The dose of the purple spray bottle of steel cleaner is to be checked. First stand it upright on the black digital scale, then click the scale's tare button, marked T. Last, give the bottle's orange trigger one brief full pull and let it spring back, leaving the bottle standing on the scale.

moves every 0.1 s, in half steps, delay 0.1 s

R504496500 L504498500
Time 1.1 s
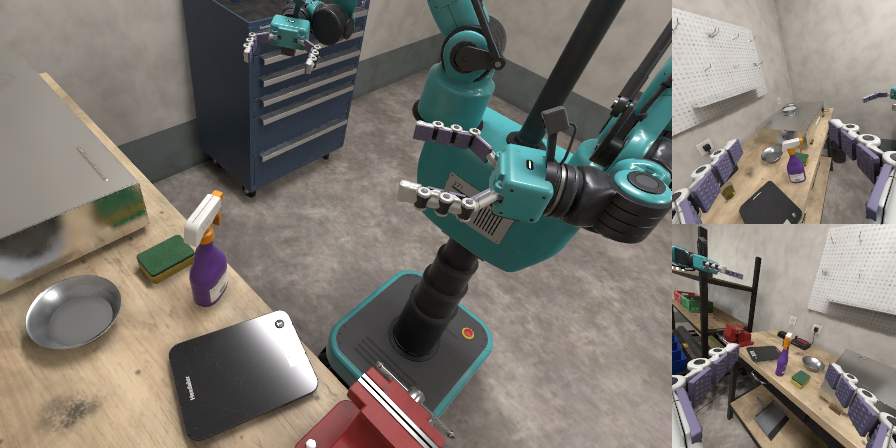C546 R482606463489507401401500511116e531523502 L531576356404507527527500596116e634501392

R503500501 L504500500
R503508501e498514501 L504508500e499512498
R503522501e498526501 L503522501e499526498
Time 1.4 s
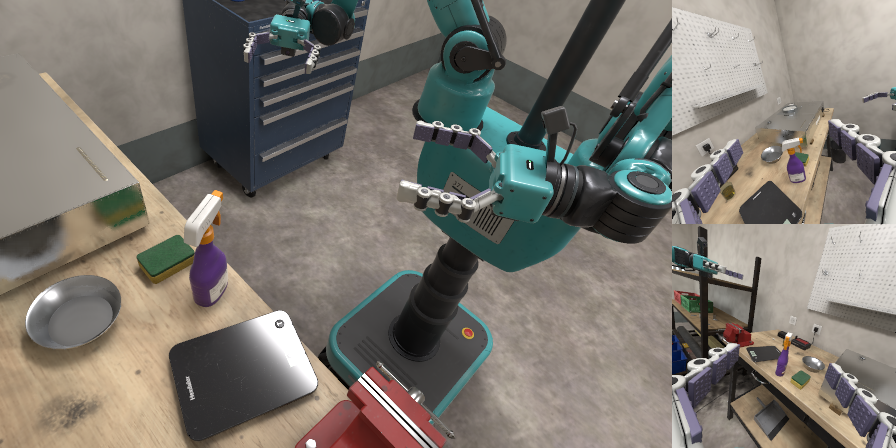C546 R482606463489507401401500511116e531523502 L531576356404507527527500596116e634501392

R504538498e499542498 L503538501e499542498
R504550498e496554502 L503550501e495552494
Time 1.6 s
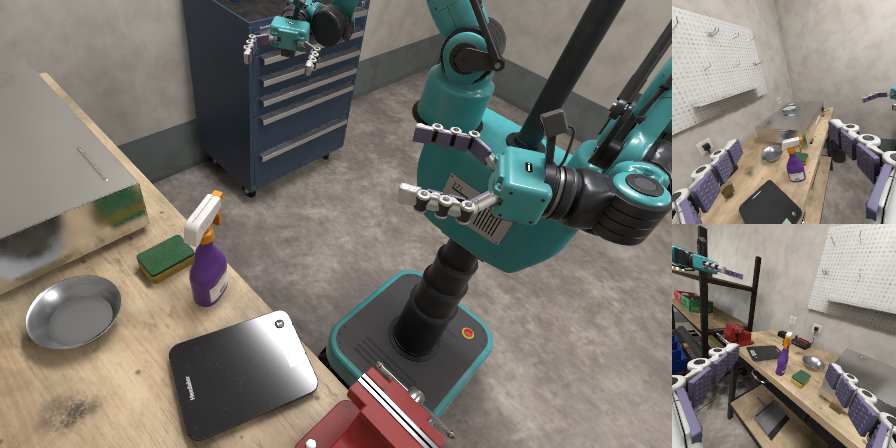C546 R482607463489507401401500511116e531524502 L531577356404507527527500596116e634502392

R504562498e493564504 L504562498e490560489
R503564501e491566505 L504564498e489562488
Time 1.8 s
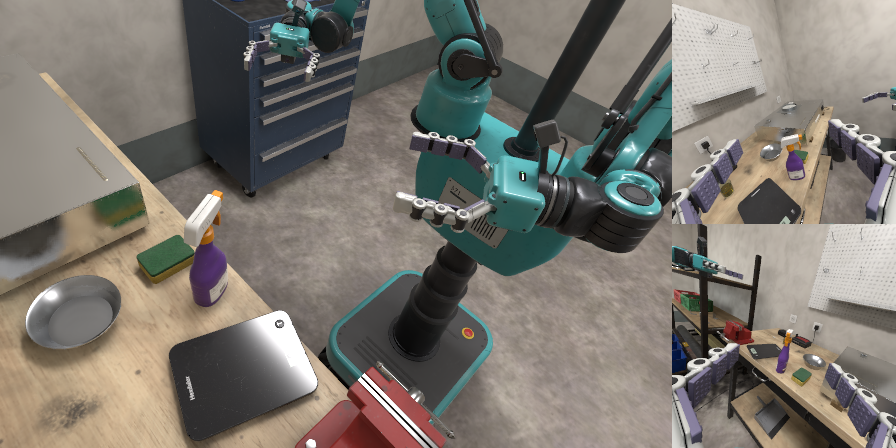C546 R482611463489507401401500511116e531528502 L531582356404507527527500596116e633506392

R503560501e495562503 L504560500e493560490
R503554501e498558501 L504556500e495558496
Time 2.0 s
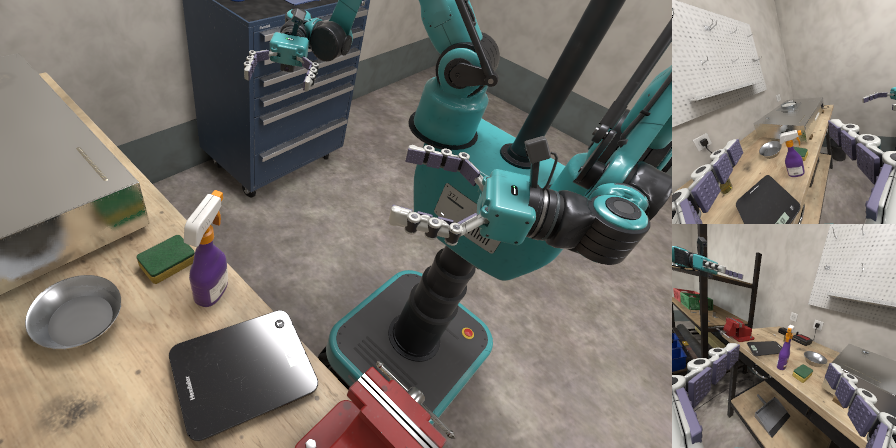C546 R482617463489507401401500511116e530534503 L531587356404507527527500596116e633511391

R504552500e500556500 L504554500e499556498
R504550500e500554500 L504550500e499556498
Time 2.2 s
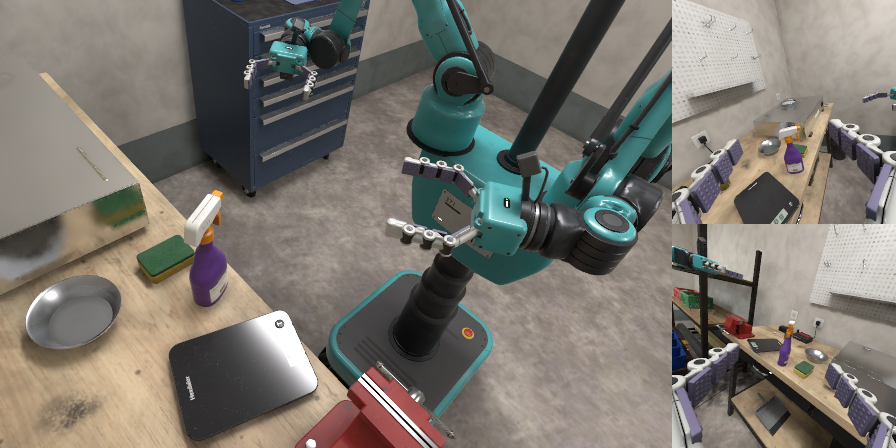C546 R481622463489507401401500511116e530538503 L531592356404507527527500596116e632516390

R504550500e500554500 L503550501e500556500
R503550501e500556500 L503552501e500556500
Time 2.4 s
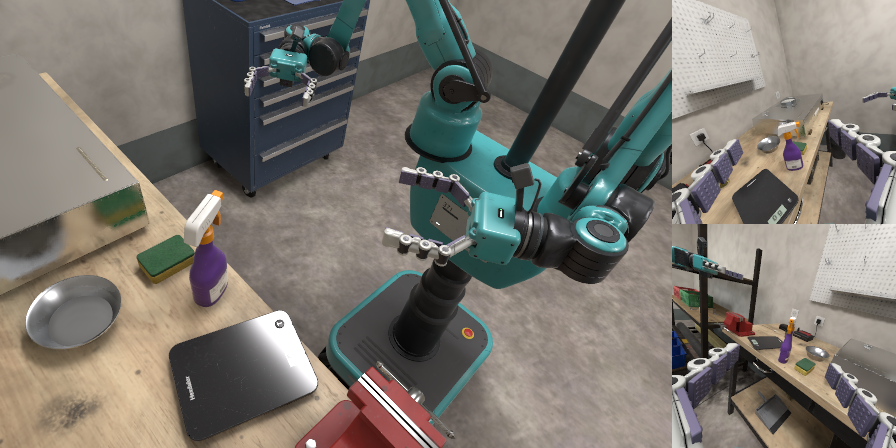C546 R482628463489507401401500511116e530545503 L531598356404507527527500596116e632523390

R503552501e500556500 L503552501e499558498
R503554501e498558501 L504556500e496558497
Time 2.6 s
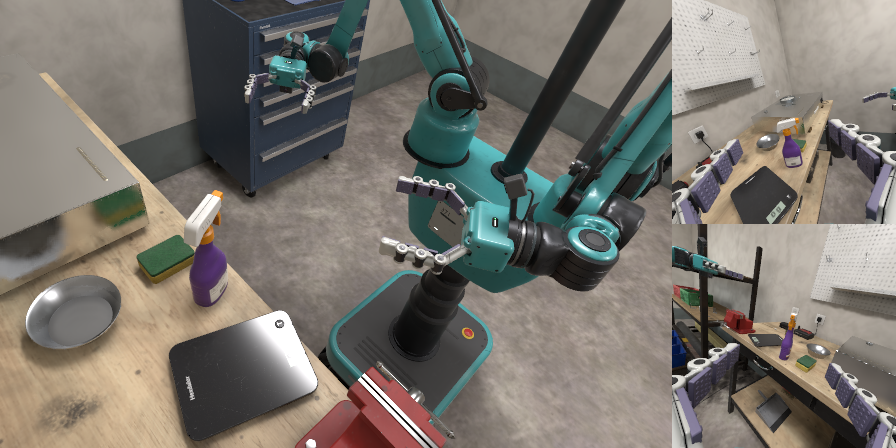C546 R482631463489507401401500511116e530547503 L531601356404507527527500596116e633525391

R502552499e497558499 L504552498e499556498
R502552499e499556498 L504552500e499556498
